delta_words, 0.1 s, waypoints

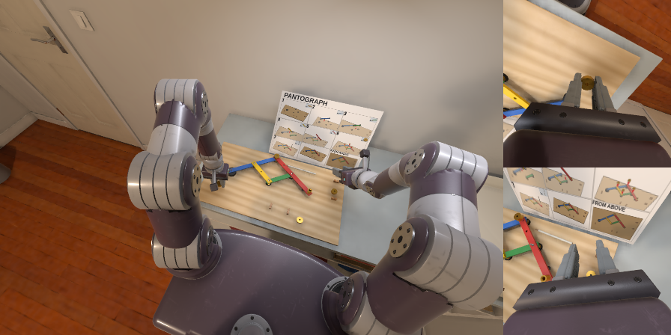R 363 713 445, -13 71 69, 98 0 18, 34. L -135 755 409, 0 100 0, -99 0 11, 23. Base. Head 19 57. Camera 836, 0 84 54, 100 0 0

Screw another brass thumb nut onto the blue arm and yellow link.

R right 1 down 1 tipaway 0 L right 39 up 2 away 36 ccw 39 close 23 B500500500 E503500
